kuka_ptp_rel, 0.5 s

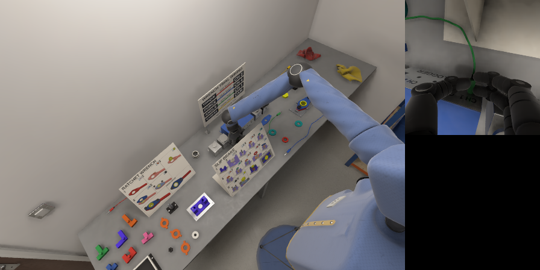R joints 88 26 -123 85 -66 -7 55, 804 -234 843, 4 -21 -98, -10 97 -21, 3, tips 0 -15 159, 15 10 159, -15 12 161. Torso joints 867. Base. Camera 245 345 2245, 47 -26 -85, -67 -73 -14

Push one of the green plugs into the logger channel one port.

PTP_REL {A1 0.42, A2 0.12, A3 0.44, A4 -0.08, A5 -0.10, A6 -0.47, A7 -0.29}
GRIP(0.0)
SET_thumb({thumb_x 0.0, thumb_y 1.6, thumb_z -1.2})
SET_index({index_x 0.0, index_y -1.6, index_z -0.6})
SET_torso({t1 -9.3})
